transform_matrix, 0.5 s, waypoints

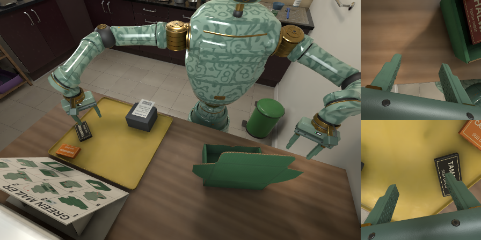R 395 -601 125, -2 0 -100, 57 -82 -1, 73. L 512 244 160, 18 -11 -98, -55 -84 -1, 60. Base. Camera 850 -179 702, -64 -3 -77, -7 100 2
right matrix: 0.819 0.573 -0.019 0.395 0.573 -0.819 0.005 -0.601 -0.013 -0.015 -1.000 0.125; gripper: 0.073
left matrix: 0.818 -0.547 0.178 0.512 -0.536 -0.837 -0.109 0.244 0.208 -0.006 -0.978 0.160; gripper: 0.060
base: 0.000 0.000 0.000

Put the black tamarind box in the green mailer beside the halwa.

right matrix: 0.785 0.619 -0.015 0.384 0.619 -0.785 -0.002 -0.671 -0.013 -0.007 -1.000 0.071
left matrix: 0.818 -0.547 0.177 0.512 -0.536 -0.837 -0.109 0.244 0.207 -0.006 -0.978 0.160
